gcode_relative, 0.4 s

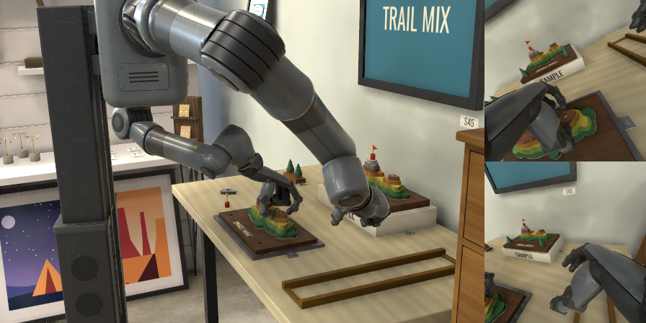R 461 -165 120, -16 65 -74, 97 24 0, 64, tips 17 6 124, 27 87 125, 6 87 125, -13 41 66. L 339 33 57, 5 -16 -99, -90 -43 2, 16, tips 17 -23 107, 26 -68 109, 6 -44 70, -13 -42 62. Base. Camera 111 -1261 566, 10 96 -27, 99 -11 -3

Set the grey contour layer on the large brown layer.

T1 G91 G1 X0.0 Y0.0 Z0.0 A0.0 B0.0 C0.0 S63.9
T2 G91 G1 X-8.9 Y31.2 Z29.9 A-0.1 B0.0 C7.3 S24.6
T2 M100 (thumb) -0.1 6.2 0.0
T2 M100 (index) -0.5 -5.7 0.0
T2 M100 (middle) 0.0 0.5 2.0
T2 M100 (ring) 0.2 1.4 3.4
